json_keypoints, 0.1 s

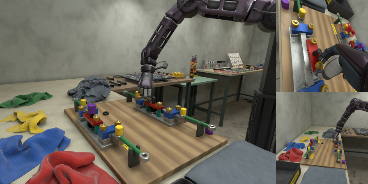R 158 -599 96, -20 -5 -98, 96 20 -21, 25, tips 13 20 104, 20 58 105, 5 58 105, -8 34 55, -18 33 50. Base. Camera 877 -339 319, -89 -39 -25, -41 91 3
{"arm": {"points": [183.0, -593.4, 212.9, 136.8, -603.8, 100.3, 180.0, -594.7, 90.8], "thumb": [12.6, 20.2, 104.3], "index": [20.2, 58.1, 105.3], "middle": [5.1, 57.8, 105.4], "ring": [-8.1, 33.8, 55.2], "little": [-18.1, 33.1, 49.6]}, "base": [0.0, 0.0, 0.000]}

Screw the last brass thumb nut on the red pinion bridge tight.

{"arm": {"points": [182.2, -592.3, 213.9, 137.5, -605.1, 101.0, 179.7, -593.0, 91.8], "thumb": [12.8, 20.3, 104.3], "index": [20.2, 58.2, 105.3], "middle": [5.0, 57.7, 105.4], "little": [-18.1, 33.1, 49.5]}}
